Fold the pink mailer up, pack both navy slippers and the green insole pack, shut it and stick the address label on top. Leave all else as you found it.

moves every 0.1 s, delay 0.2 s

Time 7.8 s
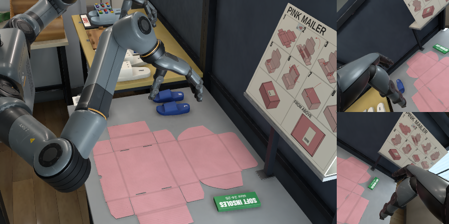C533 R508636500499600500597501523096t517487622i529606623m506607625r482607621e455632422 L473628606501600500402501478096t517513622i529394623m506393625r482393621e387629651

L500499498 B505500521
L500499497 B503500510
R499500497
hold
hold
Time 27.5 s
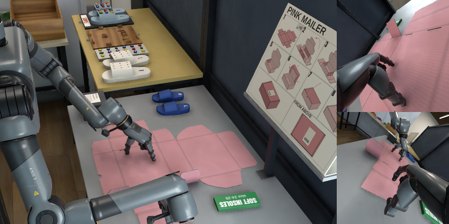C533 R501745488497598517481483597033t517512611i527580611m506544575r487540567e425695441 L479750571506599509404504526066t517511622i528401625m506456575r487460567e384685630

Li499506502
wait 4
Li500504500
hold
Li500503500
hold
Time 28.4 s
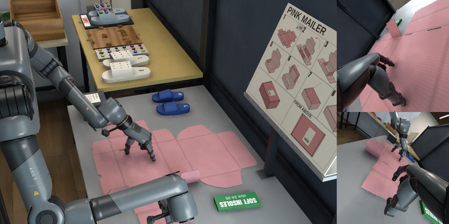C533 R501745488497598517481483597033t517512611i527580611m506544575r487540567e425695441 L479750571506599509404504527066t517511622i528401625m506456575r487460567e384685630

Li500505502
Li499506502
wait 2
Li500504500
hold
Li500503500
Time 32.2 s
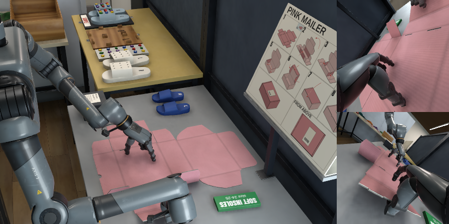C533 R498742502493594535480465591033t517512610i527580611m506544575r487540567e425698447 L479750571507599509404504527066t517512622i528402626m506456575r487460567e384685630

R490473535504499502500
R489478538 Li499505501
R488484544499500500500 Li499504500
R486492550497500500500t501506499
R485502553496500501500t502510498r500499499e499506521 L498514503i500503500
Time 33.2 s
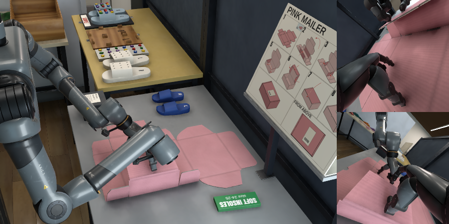C533 R486728541494596527479472594029t518517608i527580611m506544575r487540567e425702460 L479750571506599509404504527067t517511621i528401625m506456575r487460567e384685630

R500502507499501500500t500497501 L498514503
R505483491498500499500t499496501
R508469482498500499500t499495501 Li499505501
R509464480498500500500t499496501e509496493
R510462480497500500500t499497501e511496495 L498505503t503496501i500504501
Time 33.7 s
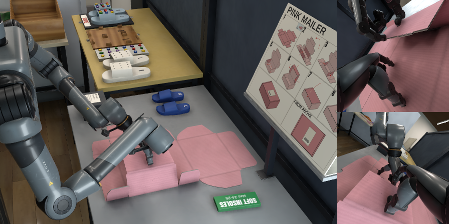C533 R485724544496598521479479595031t518514610i527580611m506544575r487540567e427702460 L479750571507599509404504527066t517512622i528402626m506456575r487460567e384685630

R510459480497500500500 L498488504e501492508
R508467484498500500500t500500501 L499480503e502490509
R503483492t500501500 L500485500t499502500i500496499e502493505
Lt498504500i501491498
Lt498504499i501490497
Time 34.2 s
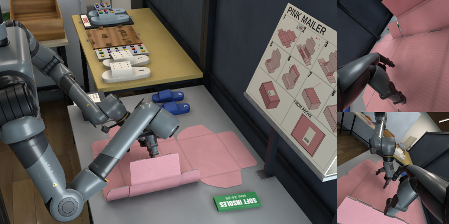C533 R488708535496598518479482596034t517511611i527580611m506544575r487540567e432699457 L478745572505599509404503527061t519508622i528405627m506456575r487460567e385682632

hold
hold
hold
R499500499
hold
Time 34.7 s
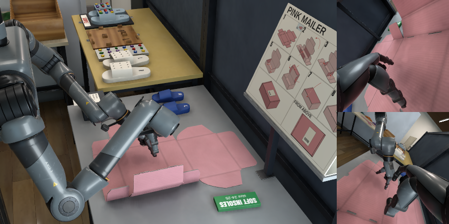C533 R488708535496598517479482596033t517512611i527580611m506544575r487540567e432699457 L478745572505599509404503527071t517513621i529395624m506456575r487460567e385682632

L500500500
hold
hold
R499500500
hold
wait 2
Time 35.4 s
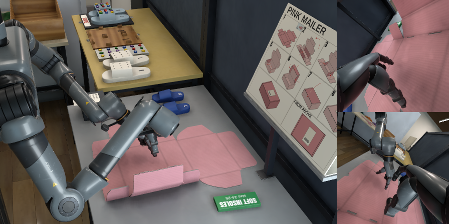C533 R488708535496598517479482596033t517512611i527580611m506544575r487540567e432699457 L478744572505599509404503527071t517513621i529395624m506456575r487460567e385682632

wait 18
R499509505497514499500t500497504i500504505 L479493511497513499500t499493502i499508501
R498519510494528497500t500493510i501509512 L457486522495526499500t500488502i499514501
R495521513493534496500t500487512i501514512 L447483527493532499500t500486502i499515498
R495519513494533496500t500485508i501515507 L449484525493531499500i499513492
R498515509496525497500t500483502i501511502 L464487520495522499500i500508492
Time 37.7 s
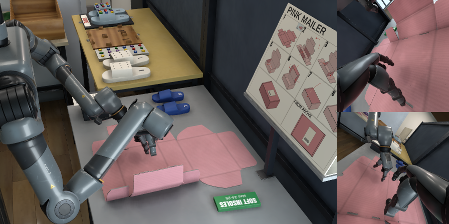C533 R488713537502599512504488599042t517507618i527588621m506544575r487540567e423702457 L467741578508600504413505550058t517505623i528406625m506456575r487460567e375665646

R500512505497516498500i501508500 L478492512496514500500i500504493
R500511503498512499500i500506499 L484495507497511501500t500499496i500504494
R499510503498510499500 L485495508498510501500t500494491
R498509504498510499500 L484495509498510500500t500491489i500501500
R499508504498510499500e494502504 L483495509498510500500t500491498i500506499m500500498r500500499e512465502
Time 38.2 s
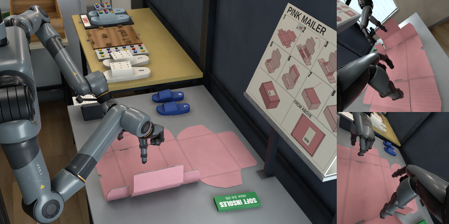C533 R487720541507600503540494591070t517488622i529605624m506544575r487540567e414705461 L452736586509599493435511575041t517496623i527419613m506456575r487460567e373640652

R500509503498509499500e495501500 L486497509498509500500t499503501i500500499m500500499r500500501e513469500
R500510501499507499500e498500497 L489500507499507501500t500500495r500500501e513478499
R500511500499505499500e498500496 L490501504499506501500t500495497i500502500m500500499r500500499e507488499
R500511501499504499500e496500498 L490501503499506501500t500500497i500499500m500500501r500500499e497499500
R499510501499504499500 L489501504498507500500t499500500i500501500e492506500
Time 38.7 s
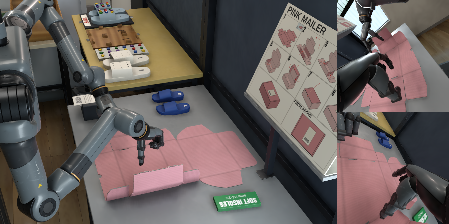C533 R487725542509600499554496584070t517488622i529605624m506544575r487540567e412705461 L445734590509599489447514584034t517489614i527421612m506456574r487460567e378627652

R499510501499504499500 L489502505498507500500t500496499i500504499m500500499r500500499e492507500
R500510501499504499500 L490501504498506500500t500501500i500500499m500501500r500500501e493506500
R501510501500505500500 L491501504499506500500t500497499i500502499m500500499r500500499e494504500
R500513500500505500500 L491505504499506500500t500502497i500496501m500500501r500500501
R500526498 L494519503499504500500
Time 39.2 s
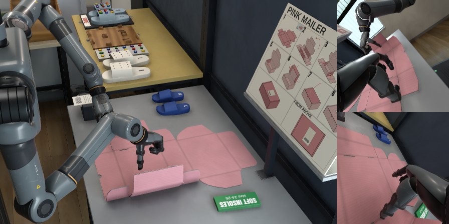C533 R487731543510599496561497579070t517488622i529605624m506544575r487540567e409706463 L439735593508599485457517589029t517486613i527424611m506456574r487460566e374629653

R501539496 L497530501
R502542495 L499523500
R501536496 L500508500
R500528497
R499520499
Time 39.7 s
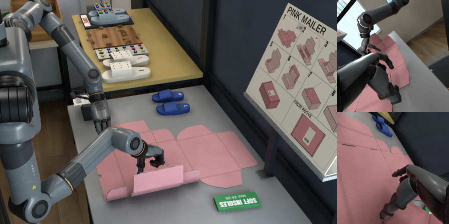C533 R488749541510599496563497577070t517488622i529605624m506544575r487540567e406706461 L437745594507598484462518591032t517487610i527421612m506456575r487460567e376636653

R499516498
R499516497499500501500t502502501
Rt503503501
Ri500502499
hold
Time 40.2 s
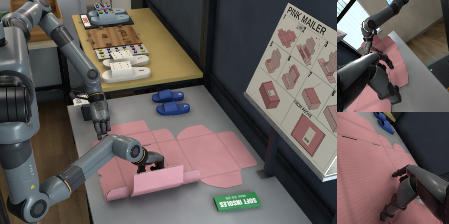C533 R488751542511599496564496577072t515485621i529604624m506544575r487540567e406706462 L437744594507598484462518591032t517487610i527421612m506456575r487460567e376636653

Rt503504502
Rt504505502i500503499 L503501501
Ri500504499 L504501501
Rt504506502
Rt505506502
hold
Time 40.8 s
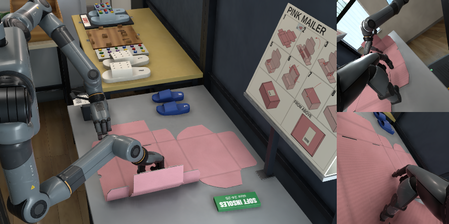C533 R488751541510599496564497577073t515485621i529605624m506544575r487540567e406706462 L437744594507598484462518591032t517487610i527421612m506456575r487460567e376636653

Rt505506502
hold
Rt505507502
hold
Rt506507502
Rt506507502
hold
Rt506505501
Ri500499500
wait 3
Ri500498501
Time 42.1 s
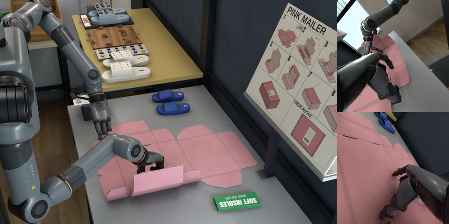C533 R488751541510599495563498578073t517486621i529607623m506544575r487540567e407706462 L437744594507598484462518591032t517487610i527421612m506456575r487460567e376636653

Ri500497501
hold
Ri500495501
Ri499494502
Ri499492502
Ri499491503
Ri499489503
Ri499488504
Ri498486504
Rt506507502i498485504
hold
L503507500
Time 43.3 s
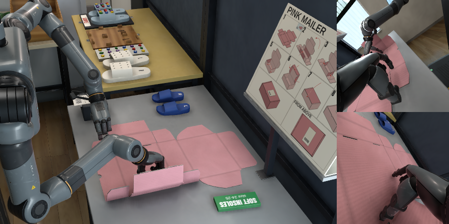C533 R488751541510599496563497578073t517484620i529604624m506544575r487540567e406706462 L437744594507598484462518591032t517487610i527421612m506456575r487460567e376636653

L504518499
Rt506507502 L503522499
L502518499
L504510495
L506504488
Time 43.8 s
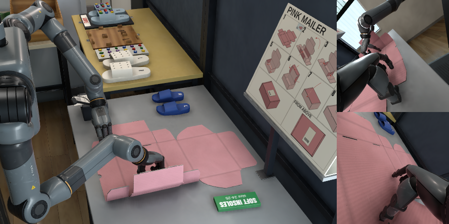C533 R488751541511599496563496578073t517484620i529603624m506544575r487540567e406706462 L438752593507598484462518591032t517487610i527421612m506456575r487460567e378642652

L506500487t500501500
L504497492e508495500
L504492494501501501500e511489500
L504486495504501503500t500497499e516479500
L505483493507500504500t500496499e524469499
